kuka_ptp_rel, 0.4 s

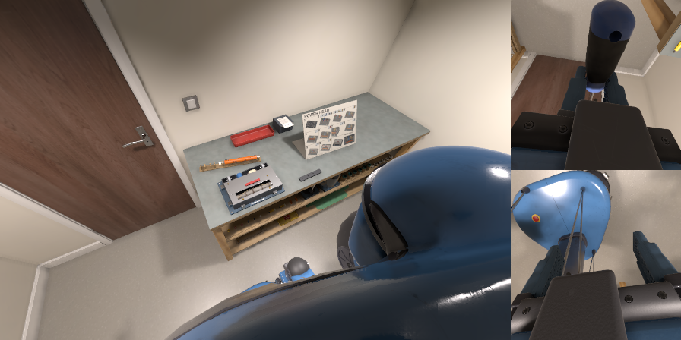R joints 5 -42 108 0 -66 0, 141 -222 826, 0 0 -100, -9 -100 0, 94. L joints 74 33 63 16 -92 105, 294 742 1008, 27 -1 -96, 3 100 0, 27. Torso joints 844. Base. Head -27 52. Camera 99 -36 1762, 55 -28 -79, -45 -89 0

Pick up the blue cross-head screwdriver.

R: PTP_REL {A1 1.49, A2 4.93, A3 0.11, A4 3.16, A5 -3.02, A6 -0.07}
R: GRIP(54.0)
L: PTP_REL {A1 -4.57, A2 -0.47, A3 0.74, A4 0.81, A5 0.44, A6 -8.32}
L: GRIP(0.0)
SET_base({forward -0.3, left 0.3, turn_left -0.02})
